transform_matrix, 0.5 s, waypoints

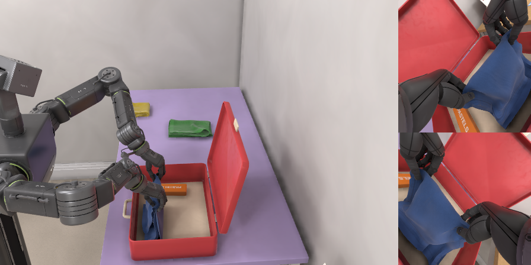R 492 -61 158, 0 0 -100, 97 26 0, 2, tips 17 36 102, 24 50 106, 4 51 106, -10 44 103, -24 45 92. L 488 99 158, -1 0 -100, -97 24 1, 0, tips 23 -37 103, 18 -51 107, 4 -44 105, -10 -39 100, -24 -42 92. Base. Camera 586 -1166 1097, 4 86 -51, 100 -5 0
right matrix: -0.261 0.965 -0.003 0.492 0.965 0.261 0.000 -0.061 0.001 -0.003 -1.000 0.158; gripper: 0.002; thumb: 0.017 0.036 0.102; index: 0.024 0.050 0.106; middle: 0.004 0.051 0.106; ring: -0.010 0.044 0.103; little: -0.024 0.045 0.092
left matrix: -0.239 -0.971 -0.006 0.488 -0.971 0.239 0.000 0.099 0.001 0.005 -1.000 0.158; gripper: 0.000; thumb: 0.023 -0.037 0.103; index: 0.018 -0.051 0.107; middle: 0.004 -0.044 0.105; ring: -0.010 -0.039 0.100; little: -0.024 -0.042 0.092
base: 0.000 0.000 0.000

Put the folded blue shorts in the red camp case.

right matrix: -0.262 0.964 0.036 0.534 0.965 0.261 0.012 -0.061 0.002 0.038 -0.999 0.117; gripper: 0.000; thumb: 0.017 0.060 0.089; index: 0.017 0.032 0.098; middle: 0.004 0.039 0.101; ring: -0.010 0.043 0.102
left matrix: -0.234 -0.972 0.035 0.530 -0.972 0.234 -0.013 0.099 0.005 -0.037 -0.999 0.117; thumb: 0.018 -0.063 0.088; index: 0.016 -0.029 0.097; middle: 0.004 -0.037 0.101
